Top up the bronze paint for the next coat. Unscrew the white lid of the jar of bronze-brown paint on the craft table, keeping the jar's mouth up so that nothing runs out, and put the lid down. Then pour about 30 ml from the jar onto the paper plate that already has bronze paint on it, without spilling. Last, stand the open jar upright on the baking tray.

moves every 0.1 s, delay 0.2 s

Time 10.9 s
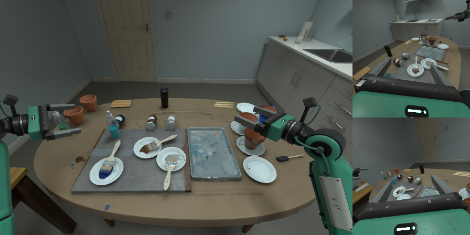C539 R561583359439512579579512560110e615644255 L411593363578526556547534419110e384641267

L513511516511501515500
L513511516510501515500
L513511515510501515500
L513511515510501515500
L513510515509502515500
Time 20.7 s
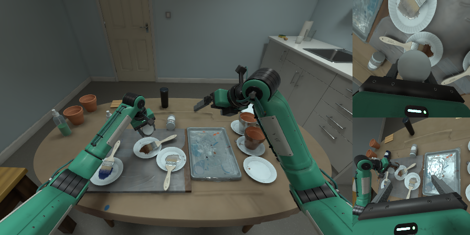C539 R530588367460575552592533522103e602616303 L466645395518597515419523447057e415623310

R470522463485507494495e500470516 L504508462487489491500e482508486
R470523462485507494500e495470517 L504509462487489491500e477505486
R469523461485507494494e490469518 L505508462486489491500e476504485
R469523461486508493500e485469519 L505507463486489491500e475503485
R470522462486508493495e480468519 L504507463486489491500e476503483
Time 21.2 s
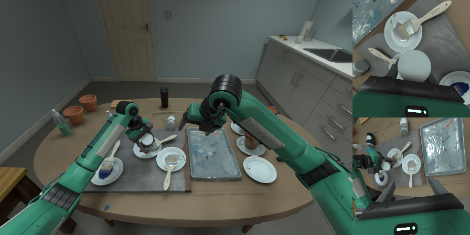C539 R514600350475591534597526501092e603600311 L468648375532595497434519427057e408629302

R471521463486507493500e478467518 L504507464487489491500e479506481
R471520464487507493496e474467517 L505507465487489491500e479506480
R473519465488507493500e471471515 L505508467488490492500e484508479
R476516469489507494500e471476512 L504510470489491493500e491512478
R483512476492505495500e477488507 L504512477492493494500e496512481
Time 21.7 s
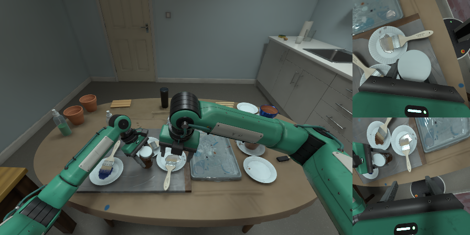C539 R498612331492599513598511482077e592583321 L470652357548586482452508413057e395632293

R489508484495503497500e483497504 L503513485495496496500
R495503492e492503501 L502512493497498498500
R499500497499501500497e498503500 L501511497
R501499499500500500497 L501507499
R501500499500500500500 L501504499
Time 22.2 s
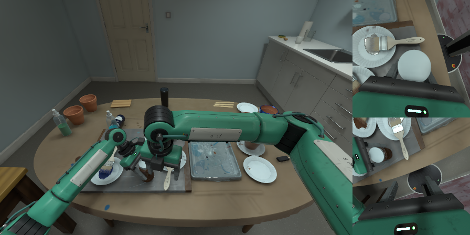C539 R490618321500600500596500474076e582577325 L471659347557579477462500407057e392637283

hold
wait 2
L500504499
R501499499
R501498499
R501498499
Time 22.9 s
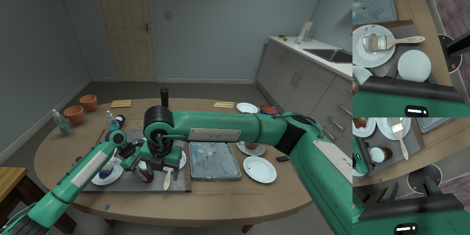C539 R490618321500600500596500473074e581577325 L471659347558578477462500407057e392637283

hold
hold
L501505499500500501517
hold
L501503499
hold
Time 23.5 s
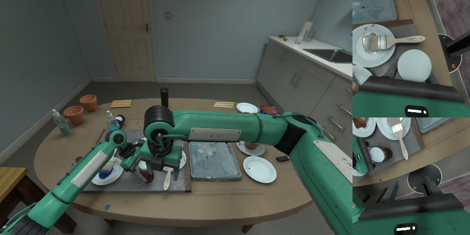C539 R490618321500600500596500473074e581577325 L471661347557579477462500407074e392637283

L501499499500500499500
L501500499499500497500
L502500498497500493500
L503502498495500489500
L504502498494500485500
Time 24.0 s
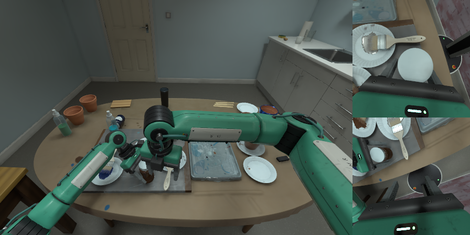C539 R490618320500600500596500473074e581577325 L471661347561575475462500407074e393638282

L504503498494500484500
L504502498494500484500
L503501498493500483500
L503501498493500483500
L503501498494500484500
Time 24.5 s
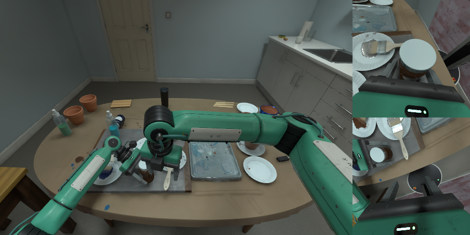C539 R490618320500600500596500473074e581577325 L473662346578554468462500407074e395642278

L502501498495500488500
L502500498497500491500
L501500499498500495500
hold
L501499499
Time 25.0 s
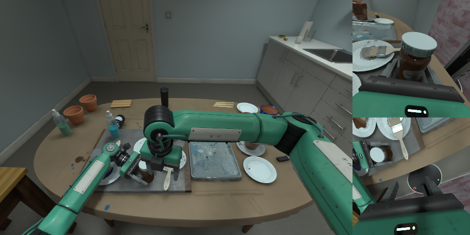C539 R490618320500600500596500473074e581577325 L473663346588532465462501407074e400646276

hold
L501499499500500500460
L501499499500500500460
L501499499500500500460
L501499499500500500490
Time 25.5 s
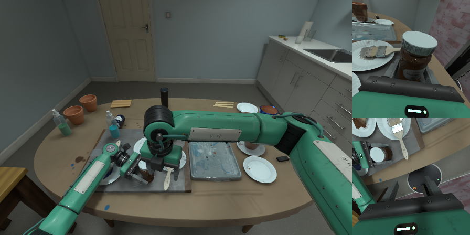C539 R490618320500600500596500473074e581577325 L473663346588531464462500407057e401646276

L501499499500500500490
L501499499500500500490
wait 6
L502499499
hold
hold
hold
R498501503 L501497500
R493502509 L501496499
R485505519 L501494499
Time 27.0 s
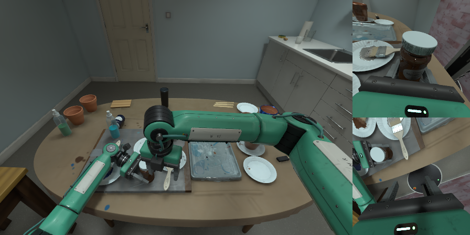C539 R490618321500600500596500473074e581577325 L474663346588531464462500407057e401646276

R478507528 L501492499
R472509535 L500490499
R469510538 L500490499
R471509537 L501490499
R475508532 L501491499
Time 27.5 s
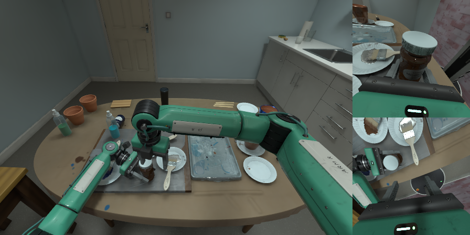C539 R477623337501600499596499473074e569577326 L474660346588531464462500407057e401645276

R483505523 L501493499
R490503514501502501500 L501495499
R496501506501513501500
R499500501501527500500
R500499499501539500500
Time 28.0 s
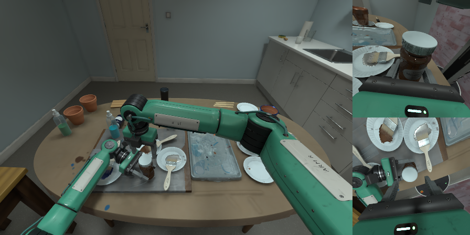C539 R469626348500600500594500466074e559577326 L474657346588531464462500407057e400645277

R500499499500548500500
R501499499500551500500
R501499499501551500500
R501499498501545500500
R501499498500535500500
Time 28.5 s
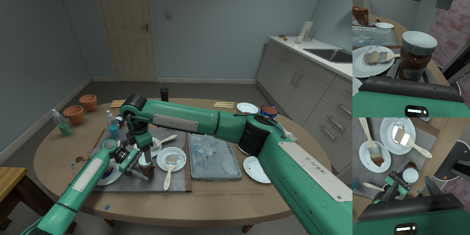C539 R469626348500600500546500411074e559579326 L474657346588531464462500407057e400645277

R501499499500520500500
hold
hold
hold
hold
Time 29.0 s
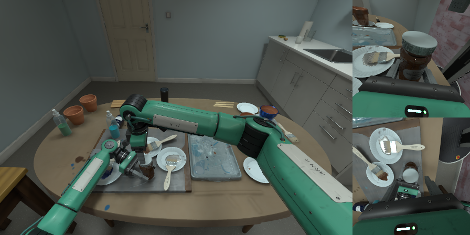C539 R469626348500600500505500400074e558581326 L474657346588531464462500407057e400645277

hold
R501499498
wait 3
R501504499
R501509500
R501516501
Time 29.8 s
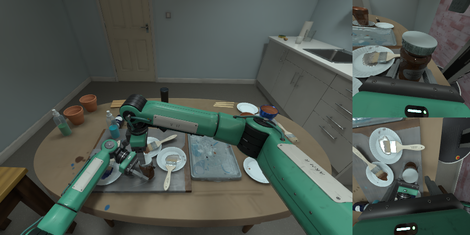C539 R469626348500600500506500400074e558581326 L474657346588531464462500407057e400645277

R500520501
R500520500
R500517499
R501511499
R501505499
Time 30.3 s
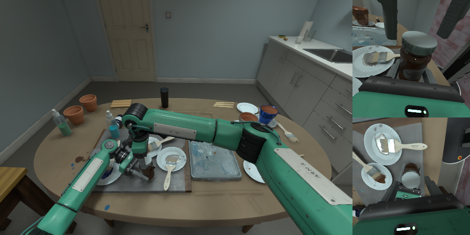C539 R468635348501600500505500400074e558585325 L474657346588531464462500407057e400645277

R501502499
R501500499
hold
R501499499500500500460
R501499499500500500460
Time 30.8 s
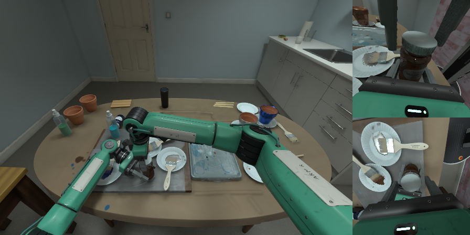C539 R468638349500600500505500400074e558587324 L474657346588531464462500407057e400645277

R501499499500500500460
R501499499500500501490
R501499499500500501490
R501498499500500500490
hold
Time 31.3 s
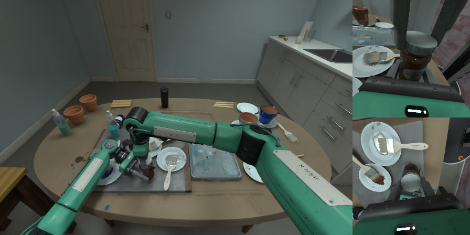C539 R469638349500600500506500400052e558587324 L474657346588531464462500407057e400645277

hold
hold
R501499499
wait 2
R501499499500492500500 L501499499501501500500
R501499499500481500500 L500499499501502500500
R501499498500468501500 L500499497501506500500
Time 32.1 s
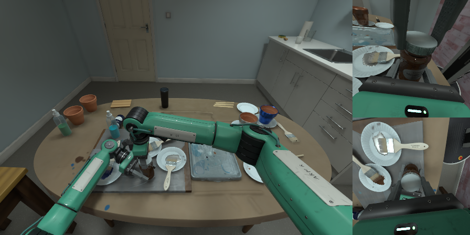C539 R469638349501600500508500400052e558587325 L474657346588531465463500407057e400645277

R501498498500458500500 L500499497500508500500
R501498499500451500500 L500498497500509499500
R501498499500447500500 L500498498500509500500
R501499499500446500500 L500499498501508500500
R501499499500446500500 L500499498500507500500e499492512
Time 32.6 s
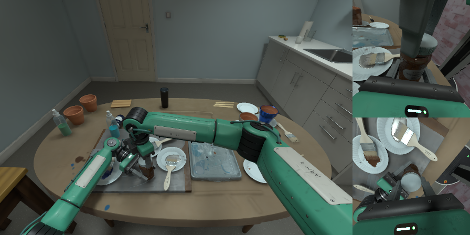C539 R468638349501600500575500433052e558583325 L474657345584531455453500412057e402643281

R501499499499446500500 L500499498500506500500
R501498499499446500500 L499499498500506501500e497490513
R501499499500446500500 L500499498500507501500
R501498499500446501500 L499499498501507501500e498489514
R501499499500446500500 L500499498500507501500
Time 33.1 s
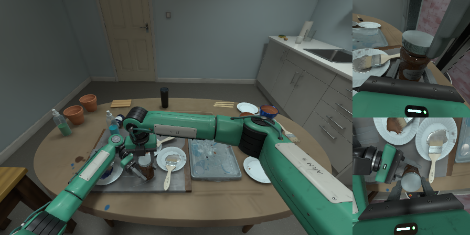C539 R468638348500600500599500516052e559580326 L474657345579530446443500418057e401640286

R501499499500445500500 L499499498500506501500e500489513
R501499499500445500500 L500499498500506501500e500489513
R501499499500446500500 L499499498500507501500
R501499499500446499500 L500499498500507501500e503490514
R501499499500445499500 L500499498500507501500
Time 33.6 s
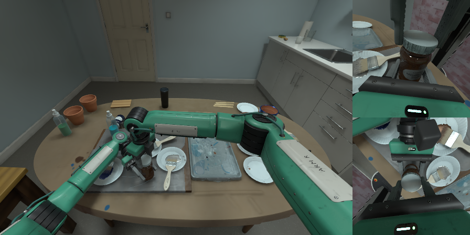C539 R468638349499600500540500592052e559577326 L473657344571531437434500425057e401635292

R501499499500445500500 L499499498500507501500e502489514
R502499498500446500500 L499499498500507501500
R501498499500446500500 L499498499500507501500e504489513
R501499498500446499500 L499499498499507501500e505489513
R501499499500446499500 L499499499499507501500
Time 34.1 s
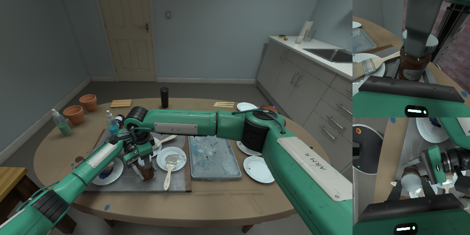C539 R468638348499600500445500584052e559575327 L473657343563531428425500434057e401631297

R502499499500446500500 L499499499499506501500e506490512
R502498498501445500500 L499498499500507501500
R501499498501445500500 L499499499500507501500e506488513
R502499498500446499500 L499499498499507500500e505485515
R501499499500447499500 L498499499499506500500e504483515
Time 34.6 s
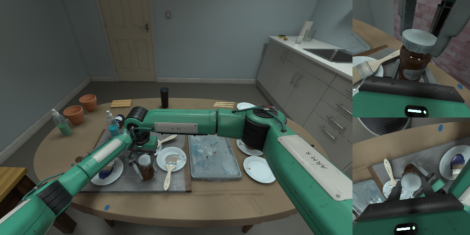C539 R468638348499600500400499499052e559573327 L472658343553532421417500444057e403626303

R501499499500448499500 L498499499499506500500e504483515
R502499498500451499500 L498498499499506500500e505484515
R502499498500460500500 L498498499500505501500e505487512
R502498499501470500500 L498498500500504501500e506489510
R502496499500483499500 Le506494507
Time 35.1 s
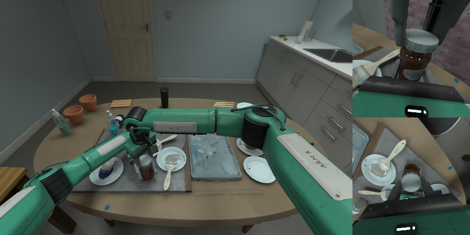C539 R468638348500600500441499420052e558572327 L472658342543531415411500454057e404618309

R502494499500494499500
R502494498
hold
hold
R501499499
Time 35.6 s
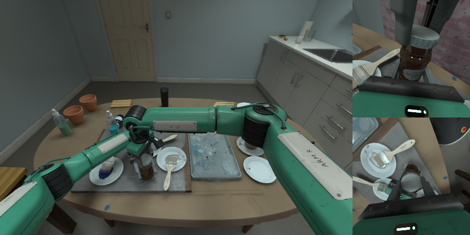C539 R468636348500600500459500409052e558570327 L471658343541531414410499457057e404615311

hold
hold
R501496499500502500500 L501499499500500499500
R501492499500504500500
R501487499500507500500 L500498500500499500500e501496503
R501484499500510500500 L499496502501497501500e498493505
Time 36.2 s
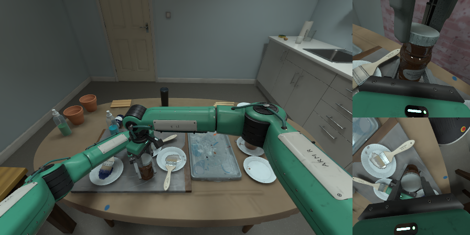C539 R468635348500600500456500410052e558570327 L471658343541531414410500457057e404616311

R501485499500513500500 L497494508502493502500e492489504
R501488498500514500500 L495493513502490504500e489488501
R502493498500513500500 L492491517503486505500
R502497499500512500500 L490490520504484505500
R502499499500512500500 L489488523504482506500
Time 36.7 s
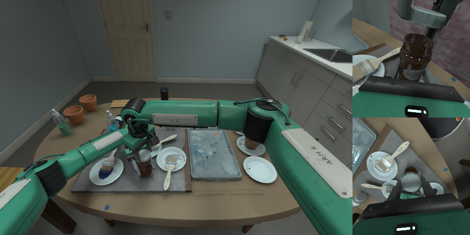C539 R468629348500600500439500421052e559567327 L470656347549534420415497447057e400612312

R502499498500512500500 L490488523503482506500
R503499498501512500500 L490489523503482506500
R502500498501512501500 L489490523504482506500
R502505499500512501500 L488492523504482506500
R502511499500512500500 L488494523504483505500
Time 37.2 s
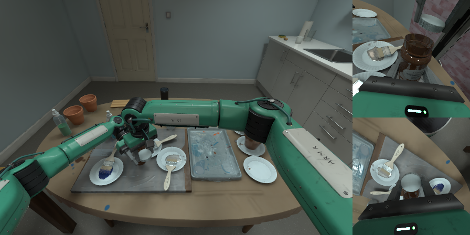C539 R469629348500600500423500436052e560566327 L464651360567545442437493422057e390607309

R503517499500511500500 L488498523504483505500
R503522498500511500500 L488500523504483506500
R503527498500512500500 L488502523504483506500
R503530498500512500500 L488502523504483506500
R503530498500512500500 L487503523504482506500
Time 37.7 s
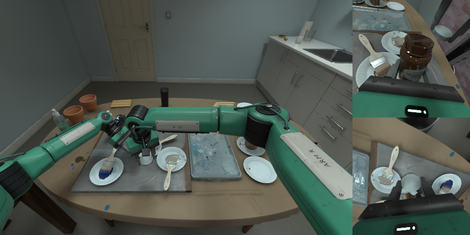C539 R470639348500600500410500456052e560572327 L457650374577557471468494405057e380603304

R503530498501511500500 L486502523504482506500
R503532498501511501500 L487502522504483506500
R503533498500510501500 L489502520503485505500
R503532498500508500500 L491501515502489504500
R501530499501505500500 L494500510502492503500
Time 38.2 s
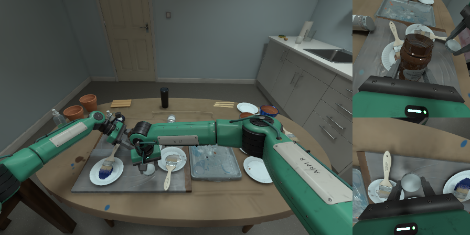C539 R471657348500600499403500476052e560582326 L450653387575566498499498400057e376602301

R501524499 L497499504
R501517498500501500500 L499499500
R501509499
R501504499
R501501499
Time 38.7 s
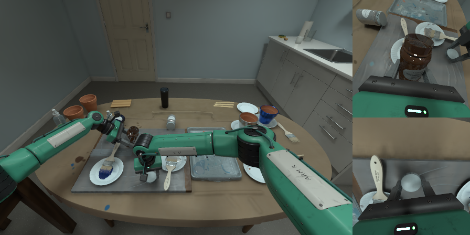C539 R471668347500600500402500481052e558588324 L448653390573568505506500400057e375601301

hold
hold
R501501499500500500520
hold
hold
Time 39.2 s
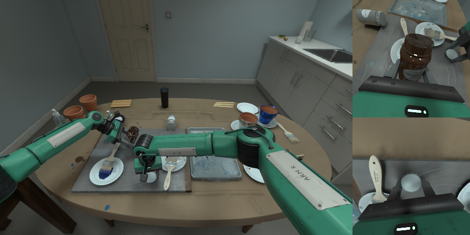C539 R471669348500600499402500481052e558589324 L448653390573568504506500400057e375601301

hold
R501498499 L501498499500500501500
R501494499 L500498499
R501486499 L499498499500500503500
R502475498501500501500 L498498499500499505500
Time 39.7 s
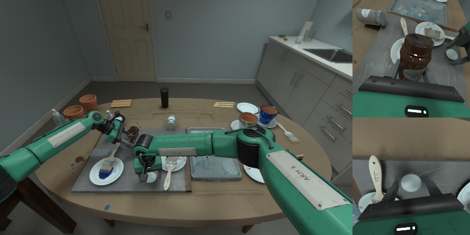C539 R471668347500600499402500481072e558588324 L448653390573568504506500400057e375601301

R504465495503500502500 L497498499500500507500
R506459492504500503500 L496498498500500508500
R509456489506500504500e524481503 L495499498499500508500
R512455485508500506500 L495499498499500509500
R514456483509500507500 L496498499499500509500
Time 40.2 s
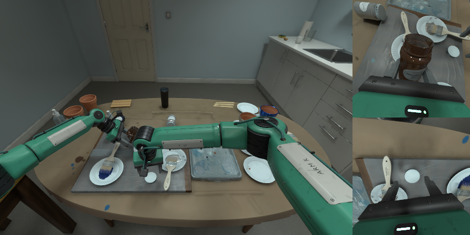C539 R474650345496600506402497480072e566579326 L446654389564577504506500400057e374598302

R514456482510500508500 L496499499500500509500
R514456481510500508500 L496499499500500509500
R514454481510500508500 L496499498499500509500
R513457482509500507500 L496498498499500508500
R512462484508500506500 L496499499500500508500
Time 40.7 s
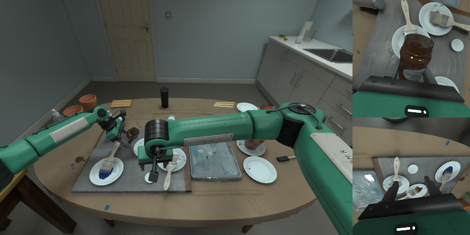C539 R480629337483596522403488479072e580570326 L443654389552585503506500400057e374594304

R510471488506500505500 L496499499500500508500
R506480492504500504500 L497499499500500507500
R504490495502500502500 L498498499500500506500
L499499499500499504500
R501498499 L500498499500500502500
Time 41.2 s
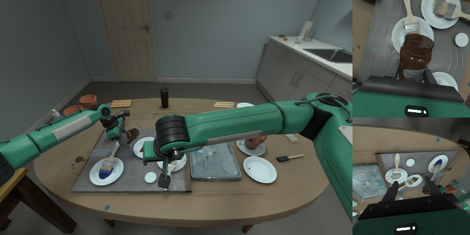C539 R484614330474591533404481477072e590561324 L441654389540592503506500400057e375591306

L500498499500500501500
R501499499
hold
hold
hold
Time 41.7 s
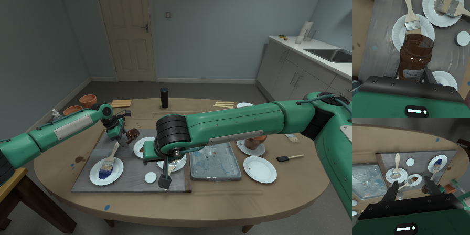C539 R485613330474591533404481477072e591561323 L441654389537593503506500400057e376591306

hold
hold
hold
hold
hold
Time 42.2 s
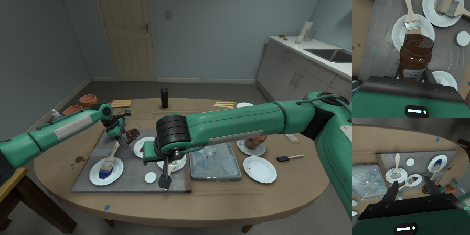C539 R485613330474591533404481477072e591561323 L441654389537593503506500400057e376591306

L501499498500500502500
L500499497500500504500
L500498497499500507500e506493508
L499498497499500509500
L499499496499500511500
